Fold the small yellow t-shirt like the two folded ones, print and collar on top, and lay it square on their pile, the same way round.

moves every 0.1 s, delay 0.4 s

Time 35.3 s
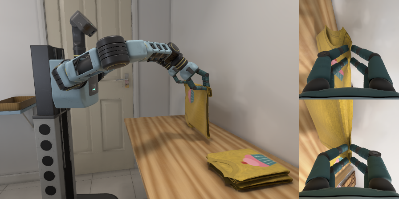C509 R559522459573569503568427503001t519491628i519508629m481510629r481493629e468488399 L555522547573569503568427503000t518510629i519493628m481492629r481509629e457477596

R476523499499500503500 L476523499500500503500
R476523499 L476523499
R476523499500500502500 L476523499499500503500
R476523499500500502500 L476523499e497504505
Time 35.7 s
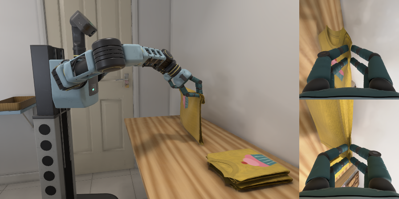C509 R552529458571570503570428503001t519491628i519508629m481510629r481493629e466489396 L549529547571570503570428503000t518510629i519493628m481492629r481509629e455478599

R477521498500500502500 L477521499500500502500e497503505
R484515499 L483515499
R491507499
hold
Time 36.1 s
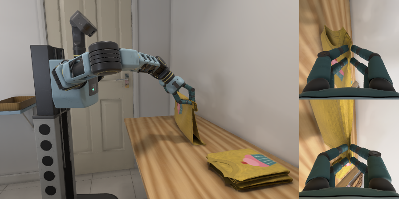C509 R544537458570572503572430503001t519491628i519508629m481510629r481493629e464492393 L541537547570572503572430503000t518510629i519493628m481492629r481509629e454480602

R499500500500499501500
hold
R499499500
hold
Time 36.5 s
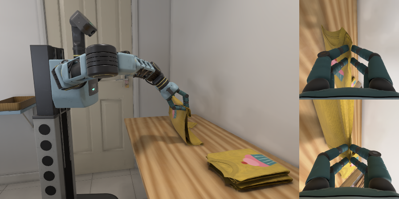C509 R538543458569573503573431503001t519491628i519508629m481510629r481493629e462494390 L534543546568573503573432503000t518510629i519493628m481492629r481509629e453481603

hold
hold
R499499501
L499499501
